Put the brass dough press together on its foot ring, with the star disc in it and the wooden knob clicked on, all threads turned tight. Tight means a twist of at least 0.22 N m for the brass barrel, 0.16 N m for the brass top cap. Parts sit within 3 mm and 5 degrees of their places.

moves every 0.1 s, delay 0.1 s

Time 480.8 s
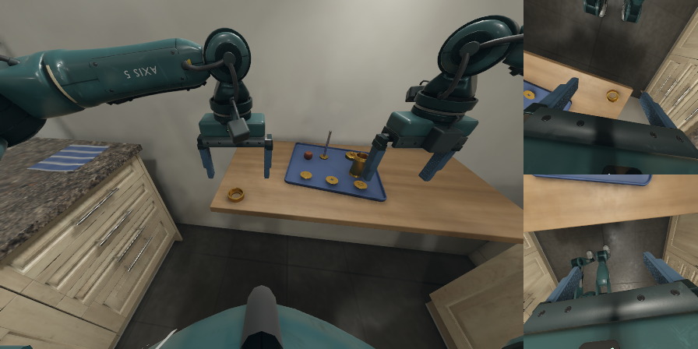C539 R573555323500600500600500500110e615489263 L491558328500600500400500500110e420514306

hold
B504499505
B514497518
B527494535
B540492551
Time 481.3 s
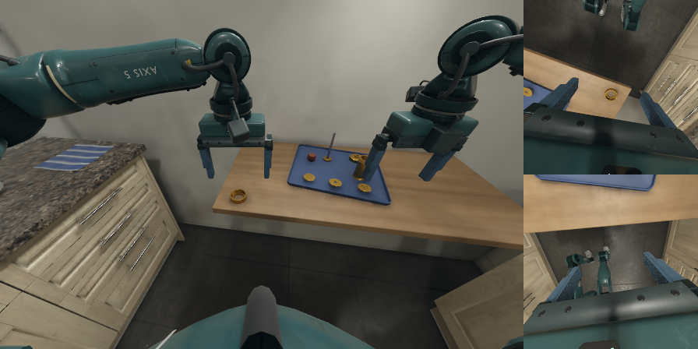C538 R573555323500600500600500500110e615489261 L491558328500600501400500500110e420514307

B549491562
B554490568
B555490569
B551490564
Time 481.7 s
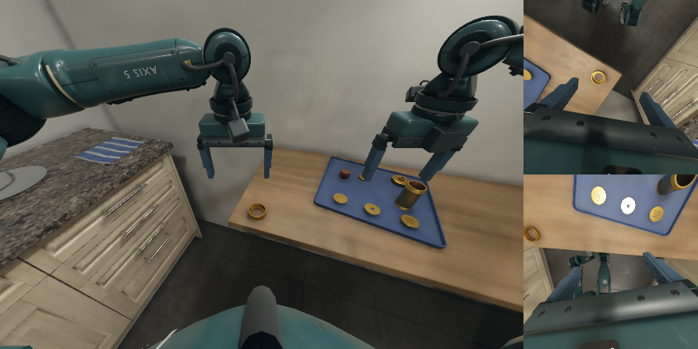C539 R573555323500600500600500500110e615489257 L491558328500600500400500500110e421514305

B543492555
B532494542
B519496525
hold
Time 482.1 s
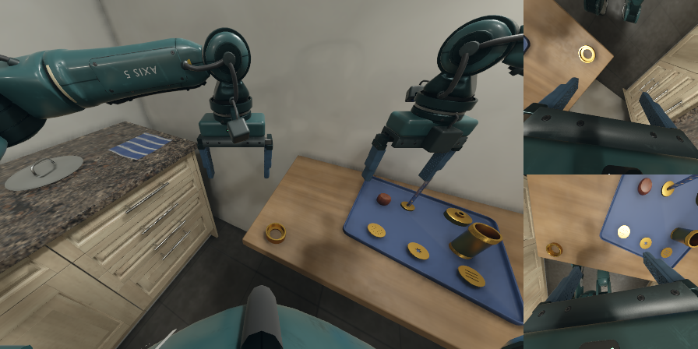C539 R573555323500600500600500500110e615489260 L491559328500600500400500500110e420514305

hold
hold
hold
hold
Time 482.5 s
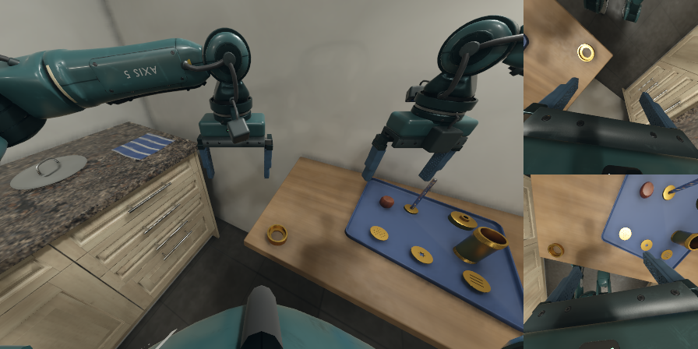C539 R573555323500600500600500500110e615489263 L491558328500600500400500500110e420514307

hold
hold
hold
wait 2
R502499500
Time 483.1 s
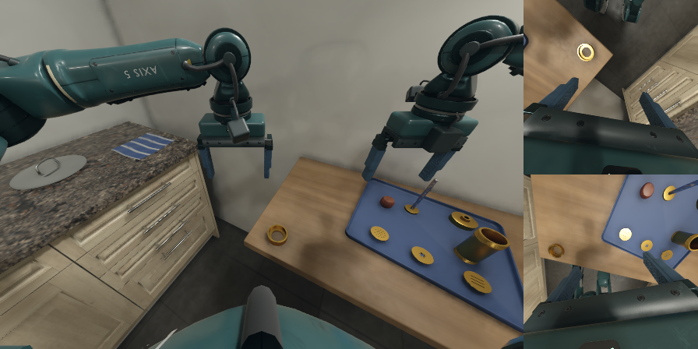C539 R573555323500600500600500500110e615489263 L491558328500600500400500500110e420514306

R505498499501501500500
R510497499501502499500
R515496498501503498500e503499490
R519495497501504498500e504498487
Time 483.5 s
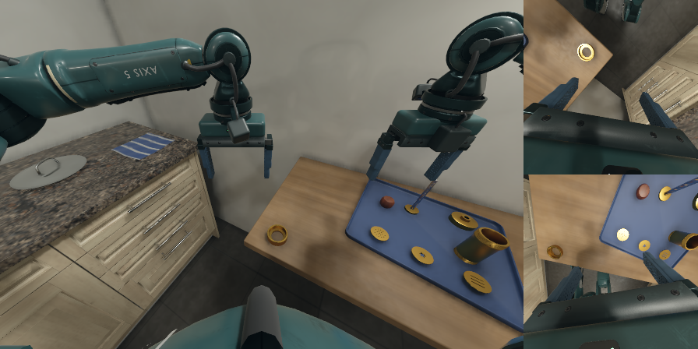C539 R576554322501600501600499497110e617490260 L491558328500600500400500500110e420514306

R522494496502505499500e506500483
R525494494502506499500e508502480
R528494492502506498500e509504478
R531494491502507498500e510505477
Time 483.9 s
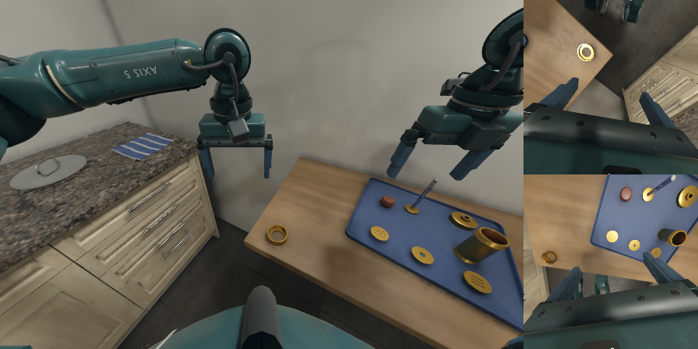C539 R585552320503600503600498490110e619490254 L491558328500600500400500500110e420514306

R532495489502507499500e510507475
R532497487502507500500e511509474
R532499485502507500500e511512474
R531501484502507500500e511515474
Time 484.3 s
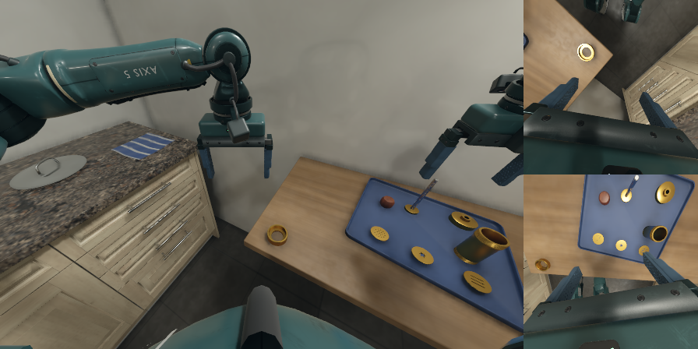C539 R598550315504600506598498480110e623493244 L491558328500600500400500500110e420514306

R529503483501507501500e511518476
R527506483500506502500
R524509484500505503500
R519512485500504503500e511525482
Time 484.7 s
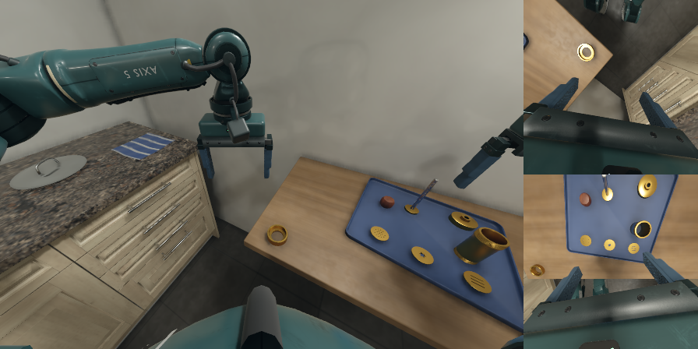C539 R610552309501600508596501471110e629501233 L491558328500600500400500500110e420514306

R515514486499503503500e511528486
R511516488499501504500e510529490
R508518491499499504500e509529493
R504518493499498503500e508528497
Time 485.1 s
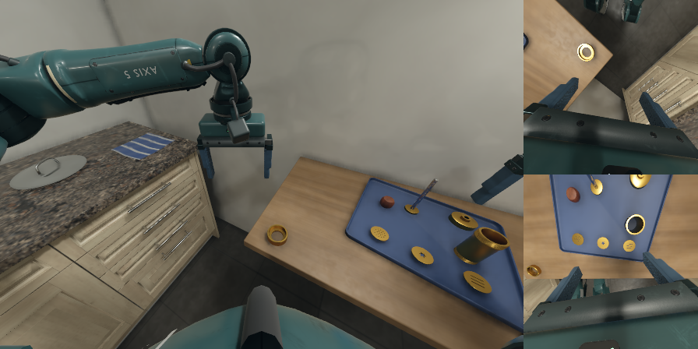C539 R616558303495600508595507469110e633513227 L491558328500600500400500500110e420514306

R500517496498497503500e508529502
R497516499498496503500e507527506
R495515501498495502500e506525507
R493514503498495501500e505523510
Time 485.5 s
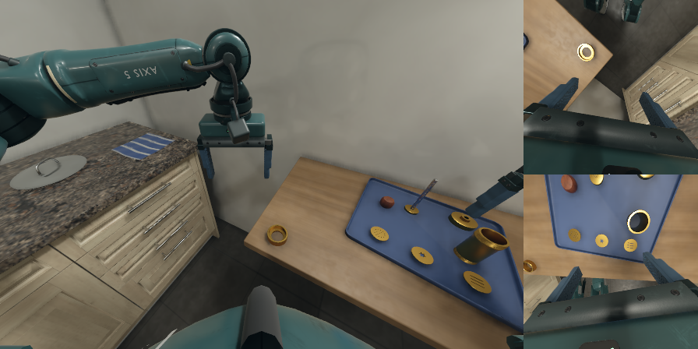C539 R616566302491599505596511473110e636525227 L491558328500600500400500500110e420514306

R492512505499494500500e504520512
R492510506499493499500e503516513
R491507506499493499500e503513514
R491505506499493498500e502510515
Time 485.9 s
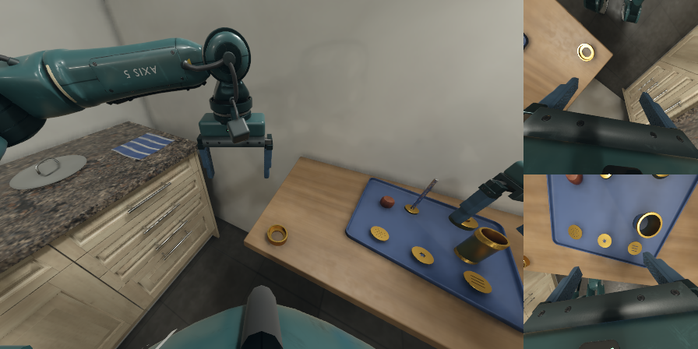C539 R613570304491600503598510482110e638532232 L491558328500600500400500500110e420514306

R491504507499493498500e501507515
R492503506499494497500e501506514
R494501506500495497500
R495500506500495497500
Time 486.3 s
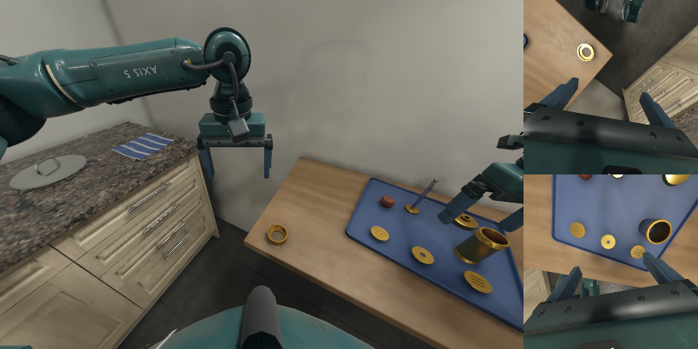C539 R609571307494600501599506491110e638536238 L491558328500600500400500500110e420514306

R495500505500495497500
R496500505500496497500
R497499503500497498500
R498499502500498498500
